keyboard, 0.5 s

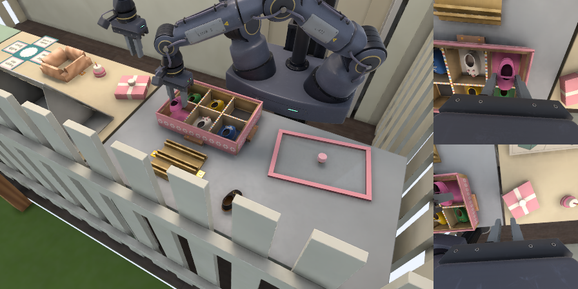R -296 551 871, 0 100 0, -88 0 47, 20. L -152 647 726, 0 100 0, -87 0 48, 39. Base. Camera 732, -3 77 63, 100 4 0

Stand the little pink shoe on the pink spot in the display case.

L> f57 x4
